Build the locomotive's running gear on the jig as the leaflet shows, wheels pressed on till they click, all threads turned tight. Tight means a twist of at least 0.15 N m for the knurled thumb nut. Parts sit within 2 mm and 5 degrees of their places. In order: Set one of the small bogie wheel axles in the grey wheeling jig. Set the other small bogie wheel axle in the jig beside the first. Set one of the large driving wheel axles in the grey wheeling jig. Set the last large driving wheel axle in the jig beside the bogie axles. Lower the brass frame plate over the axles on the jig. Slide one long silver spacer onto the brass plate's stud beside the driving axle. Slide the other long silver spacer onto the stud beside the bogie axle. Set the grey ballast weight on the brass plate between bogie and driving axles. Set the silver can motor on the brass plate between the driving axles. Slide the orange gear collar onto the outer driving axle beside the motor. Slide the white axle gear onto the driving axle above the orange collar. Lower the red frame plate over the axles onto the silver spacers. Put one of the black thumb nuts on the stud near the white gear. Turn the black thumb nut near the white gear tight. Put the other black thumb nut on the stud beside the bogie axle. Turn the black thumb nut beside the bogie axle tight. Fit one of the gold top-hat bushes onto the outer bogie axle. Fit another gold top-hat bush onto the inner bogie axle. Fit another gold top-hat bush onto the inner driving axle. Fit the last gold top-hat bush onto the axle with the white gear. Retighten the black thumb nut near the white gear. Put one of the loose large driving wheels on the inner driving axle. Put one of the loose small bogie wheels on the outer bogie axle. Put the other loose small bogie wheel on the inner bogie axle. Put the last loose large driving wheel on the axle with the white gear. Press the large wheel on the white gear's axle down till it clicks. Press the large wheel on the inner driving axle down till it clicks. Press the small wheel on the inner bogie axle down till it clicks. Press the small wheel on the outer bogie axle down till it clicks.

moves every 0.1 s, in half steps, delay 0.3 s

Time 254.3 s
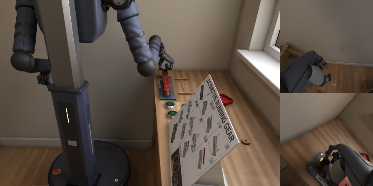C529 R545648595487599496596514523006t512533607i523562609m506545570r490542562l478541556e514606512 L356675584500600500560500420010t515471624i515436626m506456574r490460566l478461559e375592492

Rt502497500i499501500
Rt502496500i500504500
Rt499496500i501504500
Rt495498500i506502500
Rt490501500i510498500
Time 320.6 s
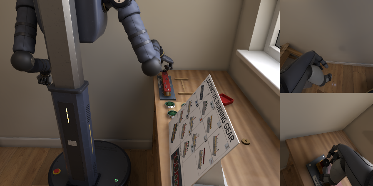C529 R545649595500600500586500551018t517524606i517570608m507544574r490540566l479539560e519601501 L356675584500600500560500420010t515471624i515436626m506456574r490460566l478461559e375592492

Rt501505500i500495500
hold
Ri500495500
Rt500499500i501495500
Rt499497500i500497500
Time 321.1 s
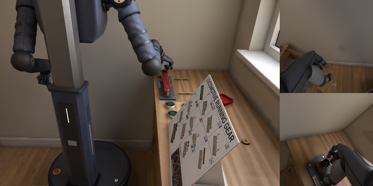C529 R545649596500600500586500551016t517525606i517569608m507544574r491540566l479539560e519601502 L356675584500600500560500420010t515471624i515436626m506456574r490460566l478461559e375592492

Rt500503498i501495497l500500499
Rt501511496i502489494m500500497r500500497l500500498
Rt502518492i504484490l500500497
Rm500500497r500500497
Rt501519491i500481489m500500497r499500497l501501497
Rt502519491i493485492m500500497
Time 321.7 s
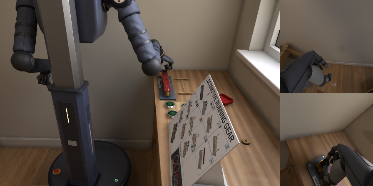C529 R545649596500600500586500551010t518528606i519563608m507544572r491540564l479539558e519601502 L356675584500600500560500420010t515471624i515436626m506456574r490460566l478461559e375592492

Ri496483491m500500497r500500497l501501498
Rt507518490i502481489m500500497r500501497l500500498
hold
Rm500500497r500501497l500500498
R505504489
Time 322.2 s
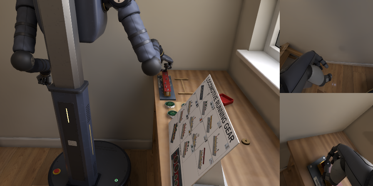C529 R544648597500600501586499551008t513530607i517563609m507544567r490540560l479540554e519601502 L356675584500600500560499420010t515471624i515436626m506456574r490460566l478461559e375592492

R505504489498508500500
R502506490498522500500t508518489m500501498r499501499l500501499
R500506490500534502500
R500506490500538502500
R500506490498540500500
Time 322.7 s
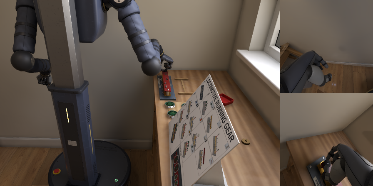C529 R545648597500600501587499549009t514530607i517563609m507544564r490541557l479540552e519601502 L356675584500600500560499420010t515471624i515436626m506456574r490460566l478461559e375592492

R501504488498540500500e468520531
R501504488498540501500e472518532
R499504487498540501500e469518534
R499504487498536501500e472516530
R497504485498522500500
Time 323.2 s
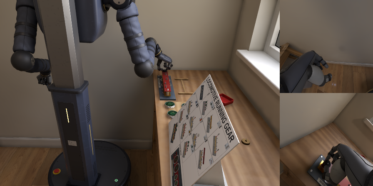C529 R545648597500600501598499518009t514530607i517563609m507545562r490542556l478541551e510607510 L356675584500600500560499420010t515471624i515436626m506456574r490460566l478461559e375592492

R497504485498510500500
hold
hold
R500504484
hold
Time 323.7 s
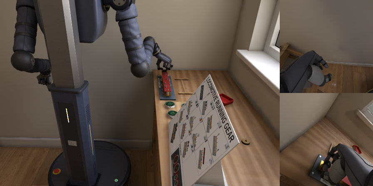C529 R544648597500600501600500500008t518530606i518562608m507545562r490542556l478541551e505610517 L356675585500600500560499420010t515471624i515436626m506456574r490460566l478461559e375592492

R499506479t502509496i502490496
R497508470498504501500t500499500i500499500
R498508467t500498500i500501500
Rt498497500i499503500
R498502489500486500500t498496500i499503500
R500500500500456500500t499495500i499507499m500499503r500499502l500499502
R501500504500436500500t499497500i499505499m500499506r501497503l501498503e556464435 L500500502
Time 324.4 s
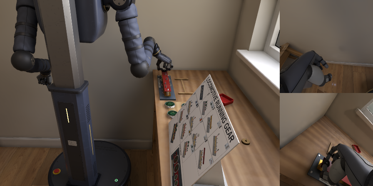C529 R544649594500600499600500498010t520529607i518563609m507545562r490542556l478541551e505610515 L356675585500600500560499420010t515471624i515436626m506456574r490460566l478461559e375592492

R501500502502430500500m500500507r500499506l501499505
R500500500502444500500m500500506r500500504
R500498500500472500500m500500505r500499503l500500502
Rm500499504r500500502l500500502
R500500500r500500502
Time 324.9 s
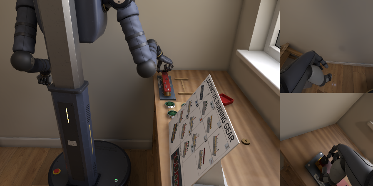C529 R544649593500600499592500538018t518524607i517570608m507544568r490540560l479539554e515603503 L356675584500600500560500420010t515471624i515436626m506456574r490460566l478461559e375592492

Rr500500502l500500502
R501500502502500500500t500505500i501495500r500500503l501500502
R503498513
R503498515502498500500i500498500
R500498510i500502500
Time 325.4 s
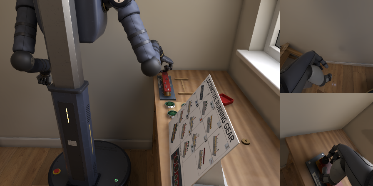C529 R544649593500600499587500550018t517524607i517570608m507543574r490540564l478539558e518600500 L356675584500600500560500420010t515471624i515436626m506456574r490460566l478461559e375592491

Rt500500499
Rt500501498i501494498r500500499l500500499
Rt501508496i502487495m500500497r500500497l500500498
Rt501515493i503482491l500500497
Rt502517493i503483491m500500497r500500497
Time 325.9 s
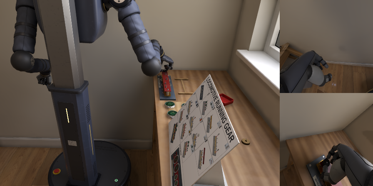C529 R545649596500600500586500551012t517528607i517568608m507543574r490540566l479539560e519601501 L356675584500600500560500420010t515471624i515436626m506456574r490460566l478461559e375592491

Rt502518492m500500497r500500497l501501497
R500500500500508500500i503482491m500500497r500500497
R500502500500524500500i501482490m500500497r500500497l501501498
R500502500500534500500m500500497r500500497l500500498
R499502498498536500500
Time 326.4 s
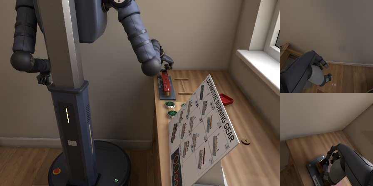C529 R545649595500600501586500550008t519530606i521563607m507543570r490540562l479540556e519601501 L356675584500600500560500420010t515471624i515436626m506456574r490460566l478461559e375592491

R499504496498538500500t506517491m500500497r500501498l500500498e471522534
R499504494498540501500
R499504494498540501500
R499504494500538500500t508518490m500501499r500501499l500501499
R498504493500530500500
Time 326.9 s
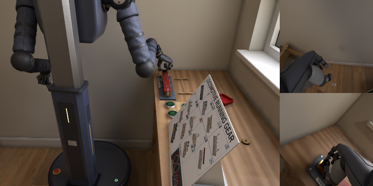C529 R545648596500600501597500525008t512530606i518564608m507543565r490540558l479540553e511606509 L356675584500600500560500420010t515471624i515436626m506456574r490460566l478461559e375592491

R498504493498518500500
Rm500501499r499501499
hold
hold
R498504491498490501500t512518490r500501499
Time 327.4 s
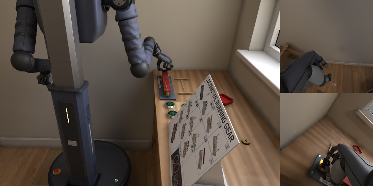C529 R545648596500600501600500500009t510530606i518564608m507544563r490541557l478541551e505610516 L356675584500600500560499420010t515471624i515436626m506456574r490460566l478461559e375592491

R500504492500476502500
R500504492500472500500
R500504492500474500500
R499504494498484500500
hold
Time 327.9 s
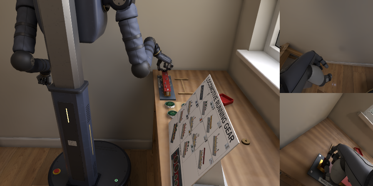C529 R545648596500600501600500509009t513530607i518564608m507545562r490543556l478541551e507609513 L356675584500600500560499420010t515471624i515436626m506456574r490460566l478461559e375592491

hold
R500500500500500500500
hold
hold
hold
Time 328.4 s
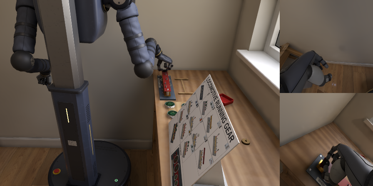C529 R545648596500600501597500522009t516530606i518564608m507545562r490543556l478541551e510607509 L356675584500600500560500420010t515471624i515436626m506456574r490460566l478461559e375592491

Rt507516492i503484491
Rt503507497i501493497
Rt499500500i499501500
Rt498498500i498502500
Rt499496500i499504500
Rt499495500i499505500
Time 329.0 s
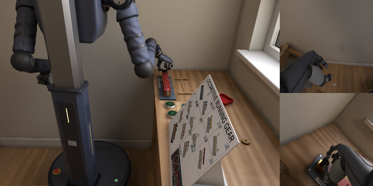C529 R545648595500600501597500523009t518530607i521563608m507545562r490543556l478541551e510607509 L356675584500600500560500420010t515471624i515436626m506456574r490460566l478461559e375592491

Rt500496500i499505500m500499504r500500503l500500502
Rt501498500i499503499m500498507r500499504l500499503
Rm500499508r500498507l501498506
Rm500500506
Rt501500500m500500504r500500503l500500503
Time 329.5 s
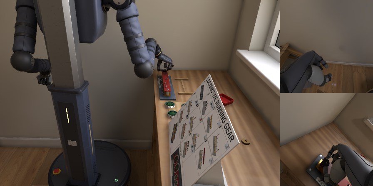C529 R545649596500600501597500522017t515525606i518569608m507545563r490543557l478541552e510607509 L356675584500600500560500420010t515471624i515436626m506456574r490460566l478461559e375592491

Rm500500503r500500502l500500502
Rr500500502l500500502
hold
R500492500r500499501e500492500 L500492500e500492500
R500476500e500476500 L500476500e500476500
R500462500r500500501e500462500 L500462500e500462500
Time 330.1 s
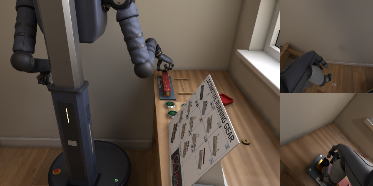C529 R545648596500600501597500522018t517524606i517571607m507543574r490541565l478539559e510607509 L356675584500600500560500420010t515471624i515436626m506456574r490460566l478461559e375592491

R500456500e500458500 L500458500e500458500
R500460500e500458500 L500462500e501460502
R500474500e500470500 L500474500e501470502
hold
L500498500
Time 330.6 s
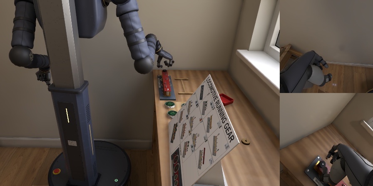C529 R545641596500600501597500522018t517524606i517571607m507543574r490540566l478539559e510600509 L356667584500600500560500420010t515471624i515436626m506456574r490460566l478461559e375585491

hold
hold
hold
R500498500 B501500493
B503500478
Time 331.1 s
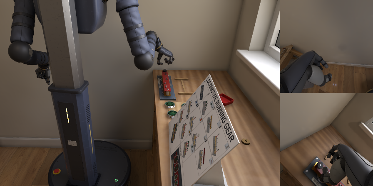C529 R545638596500600501597500522018t517524606i517571607m507543574r490540566l478539559e510596509 L356664584500600500560500420010t515471624i515436626m506456574r490460566l478461559e375581491

R500500498 L501500502 B506500459
R502500498 B508500446
B509500441
B508500446
R500500498 B506500457
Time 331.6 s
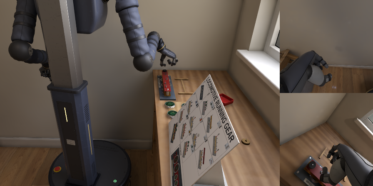C529 R551638587500600500599500514018t517524606i517571607m507543574r490540566l478539559e509596505 L362664592501600500553500415010t515471624i515436626m506456574r490460566l478461559e373581496

R498500498 B504500475
R498498500
R498498504 L498500498
hold
hold
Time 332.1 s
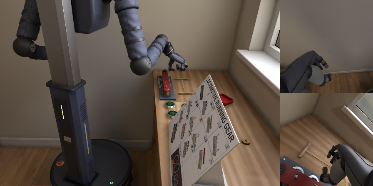C529 R561638570500600501600500498018t517524606i517571607m507543574r490540566l478539559e506596494 L374664604500600500539500408010t515471624i515436626m506456574r490460566l478461559e371581509

hold
R510500484500506500500t500497500i499502500
R522500464500514500500
R538500440500522500500
R552500420500528500500
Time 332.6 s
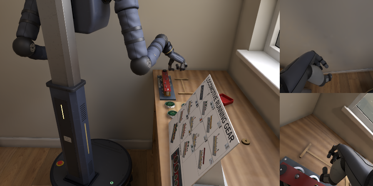C529 R561638571500600501600500498018t517524606i517571607m507543574r490540566l478539559e506596495 L374664604500600500539500408010t515471624i515436626m506456574r490460566l478461559e371581509

R558500410500532500500
R560500408500534500500e504488476
R560502406498536500500e508488478
R560500406498536500500
R558500406500534500500
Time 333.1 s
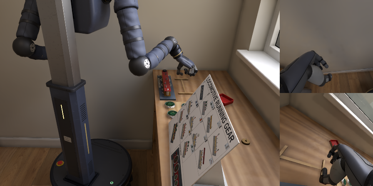C529 R573638551500600501597500474022t517521606i517572607m507543574r490540566l478539559e505595489 L374664604500600500539500408010t515471624i515436626m506456574r490460566l478461559e371581509

R558500406500534500500
R554500404498534500500
R550500402498534498500e516490490
R544500400500534498500e514488486
R538500398500534500500e514490488
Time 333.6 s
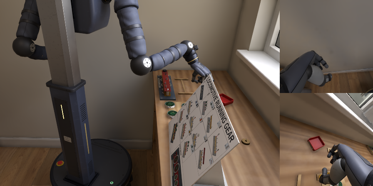C529 R589638525500600501583501444022t517521606i517572607m507543574r490540566l478539559e507592485 L374664604500600500539500408010t515471624i515436626m506456574r490460566l478461559e371581509

R532500394498536500500e514490490
R528500392498536500500
R524500392498534500500
R522502394500534500500
R522506394500534500500
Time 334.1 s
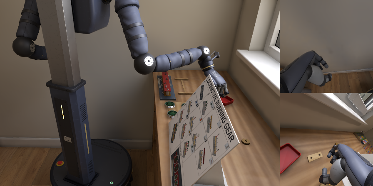C529 R600638497500600500560500420022t517521606i517572607m507543574r490540566l478539559e510589482 L374664604500600500539500408010t515471624i515436626m506456574r490460566l478461559e371581509

R522512396498534500500
R520532406498534500500e536484502
R516550424498532498500e540486510
R508554456498524498500
R502544486498516500500
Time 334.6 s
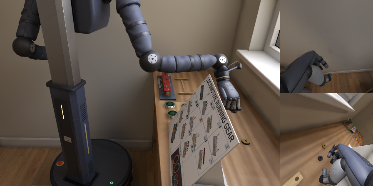C529 R606641468500600501531501405022t517521606i517572607m507543574r490540566l478539559e516586481 L374664604500600500539500408010t515471624i515436626m506456574r490460566l478461559e371581509

R500526502498508500500
hold
hold
hold
R502508498
